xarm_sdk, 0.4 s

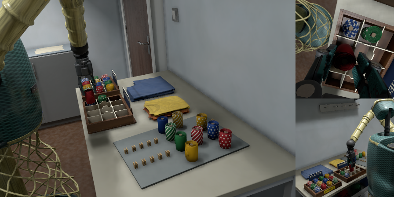R 402 152 158, 0 0 -100, 96 27 0, 48. Base. Camera 720 -1089 630, -1 91 -41, 100 -3 -9
arm.set_servo_cartesian([401.6, 151.8, 157.8, 179.8, -0.2, 105.5])
arm.set_gripper_position(361)
base.move(0.0, 0.0, 0.0)

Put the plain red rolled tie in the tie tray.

arm.set_servo_cartesian([400.6, 152.2, 105.8, 179.8, -0.2, 105.5])
arm.set_gripper_position(334)
base.move(0.2, 0.0, 0.0)
